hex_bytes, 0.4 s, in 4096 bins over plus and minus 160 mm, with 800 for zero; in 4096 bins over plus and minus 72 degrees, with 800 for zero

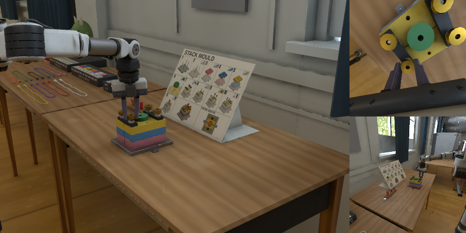R -155 438 1259, 0 100 2, 97 0 23, 27. Base. Camera 564, -1 33 94, 100 2 0

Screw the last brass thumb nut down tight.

802804804804801A6FA5C800800800
